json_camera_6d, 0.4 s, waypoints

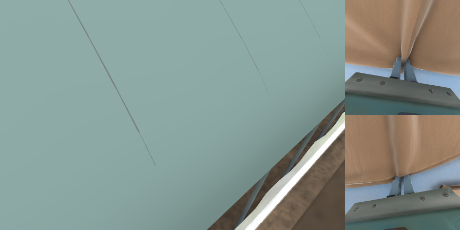R 68 38 1559, 3 74 68, 77 42 -48, 8. L 259 -61 1676, -1 76 65, -63 -51 58, 10. Base. Camera 1065, 2 -75 -66
{"right": {"position": [0.068, 0.038, 1.559], "rotation": [0.638, -0.535, 0.554, 0.770, 0.417, -0.484], "gripper": 0.008}, "left": {"position": [0.259, -0.061, 1.676], "rotation": [-0.774, 0.406, -0.486, -0.633, -0.508, 0.583], "gripper": 0.010}, "base": [0.000, 0.000, 0.000]}

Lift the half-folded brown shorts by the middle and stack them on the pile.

{"right": {"position": [0.068, 0.041, 1.561], "rotation": [0.639, -0.534, 0.554, 0.769, 0.424, -0.479], "gripper": 0.005}, "left": {"position": [0.260, -0.058, 1.678], "rotation": [-0.774, 0.406, -0.487, -0.633, -0.513, 0.580], "gripper": 0.005}, "base": [0.000, 0.000, 0.000]}
